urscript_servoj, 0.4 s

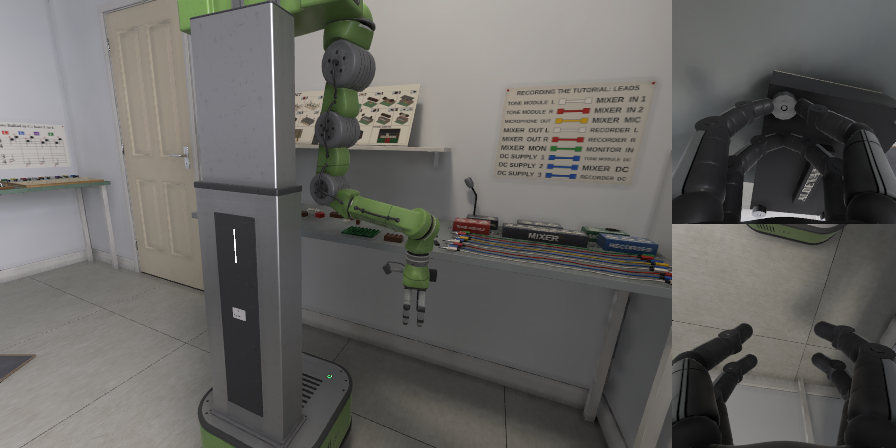R joints 101 -11 -9 104 149 101 36, 36 -435 660, 0 0 -100, 98 22 0, 60, tips 18 -38 147, 18 38 147, -18 38 147, -18 -38 147. L joints 29 9 31 70 122 140 105, 478 441 865, -2 7 -100, -99 -17 1, 18, tips 19 17 146, 18 -17 146, -18 -5 141, -18 5 141. Torso joints 730. Base. Camera -763 -577 1107, 87 42 -24, 44 -90 2
servoj([1.7605, -0.2006, -0.1520, 1.8103, 2.6020, 1.7559, 0.6205]) # right
rq_move(134) # right
set_thumb([0.018, -0.038, 0.147]) # right
set_index([0.018, 0.038, 0.147]) # right
set_middle([-0.018, 0.038, 0.147]) # right
set_ring([-0.018, -0.038, 0.147]) # right
servoj([0.5148, 0.1619, 0.5328, 1.2294, 2.1250, 2.4492, 1.8293]) # left
rq_move(218) # left
set_thumb([0.019, 0.017, 0.146]) # left
set_index([0.018, -0.017, 0.146]) # left
set_middle([-0.018, -0.005, 0.141]) # left
set_ring([-0.018, 0.005, 0.141]) # left
set_torso([0.730])
set_base([0.000, 0.000, 0.0000])

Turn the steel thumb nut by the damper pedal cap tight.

servoj([1.7605, -0.1988, -0.1566, 1.8138, 2.6017, 1.7566, 0.6202]) # right
set_thumb([0.018, -0.039, 0.147]) # right
servoj([0.5179, 0.1122, 0.6595, 1.1216, 2.2690, 2.3138, 1.0330]) # left
rq_move(249) # left
set_thumb([0.018, -0.012, 0.131]) # left
set_index([0.018, 0.023, 0.122]) # left
set_middle([-0.018, 0.020, 0.125]) # left
set_ring([-0.018, -0.020, 0.125]) # left
set_base([0.000, 0.000, 0.0003])
